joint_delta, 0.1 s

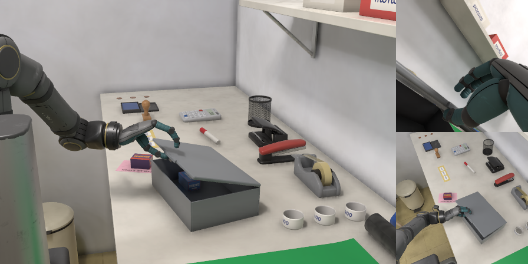R joints 27 -1 -3 139 80 -78 -42, 244 -340 137, -20 -74 -64, -17 -62 77, 29, tips 13 18 105, 18 59 105, 3 59 105. Torso joints 449. Camera -710 -187 516, 92 -21 -33, -22 -97 0

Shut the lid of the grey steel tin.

R486608512507508423612496t501504499i500500500m500500499
